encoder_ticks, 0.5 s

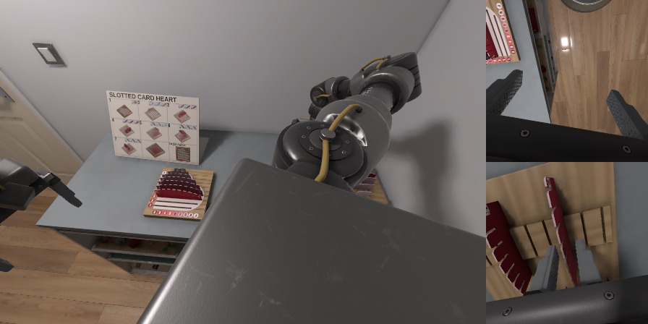R joints 92 111 -129 76 -54 7 -142, 78 -773 79, -1 0 -100, 33 -94 0, 24. L joints 135 -11 -122 95 -44 40 -159, 454 -57 394, 0 0 -100, 0 100 0, 110. Torso joints 857. Base. Head -66 49. Camera 83 -72 729, 27 -60 -76, -91 -41 0
3096,3315,577,2911,1436,2133,430,24,3584,1918,663,3128,1549,2508,236,110,857,0,0,2048,1302,2605

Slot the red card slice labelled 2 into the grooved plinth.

3113,3313,558,2906,1441,2131,428,0,3582,1917,662,3127,1549,2507,236,110,858,0,0,2048,1303,2605
